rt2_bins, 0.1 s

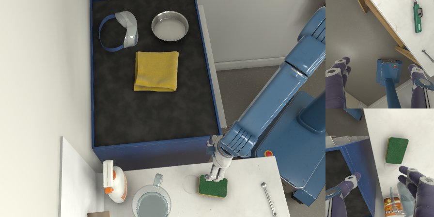R 694 -303 134, 11 -14 -98, 78 63 0, 86, tips 0 -52 146, 12 51 147, -12 50 147. L 662 225 210, 1 0 -100, 0 -100 0, 126, tips 0 75 145, 12 -74 147, -12 -74 147. Camera 988 -267 1125, -31 -25 -92, -63 78 0

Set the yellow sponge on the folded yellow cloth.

0 128 138 115 127 131 122 80 128 128 128 128 128 128 128 128 128 128 128 128 128 128 128 0 128 128 128 128 128 128 128 128 128
